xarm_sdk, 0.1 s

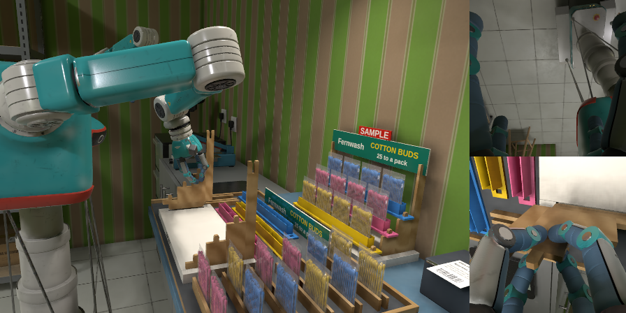R 395 -114 121, 34 -2 -94, -62 75 -24, 6, tips 0 -10 122, 10 0 123, 0 9 122, -9 0 122. L 332 269 321, 0 0 -100, 62 -78 0, 126, tips 0 73 123, 73 0 123, 0 -73 123, -73 0 123. Base. Camera 108 -936 372, 43 88 -21, 90 -43 3
right.set_servo_cartesian([395.3, -113.7, 121.0, -166.0, 14.1, -137.2])
right.set_gripper_position(42)
right.move_thumb(0.0, -10.2, 121.9)
right.move_index(9.9, 0.0, 122.5)
right.move_middle(0.0, 9.4, 122.5)
right.move_ring(-9.1, 0.0, 122.3)
left.set_servo_cartesian([332.3, 268.9, 321.4, 179.8, 0.2, 38.4])
left.set_gripper_position(850)
left.move_thumb(0.0, 72.7, 123.1)
left.move_index(72.8, 0.0, 123.1)
left.move_middle(0.0, -72.8, 123.1)
left.move_ring(-72.8, 0.0, 123.1)
base.move(0.0, 0.0, 0.0)

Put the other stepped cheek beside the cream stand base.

right.set_servo_cartesian([395.1, -113.3, 115.7, -166.0, 14.1, -137.1])
right.set_gripper_position(0)
right.move_thumb(1.0, 2.7, 114.7)
right.move_index(-14.1, 0.0, 105.6)
right.move_middle(3.0, -12.6, 107.5)
right.move_ring(13.1, 0.0, 106.6)
left.set_servo_cartesian([332.4, 268.9, 321.4, 179.8, 0.2, 38.4])
base.move(0.2, 0.0, 0.0)
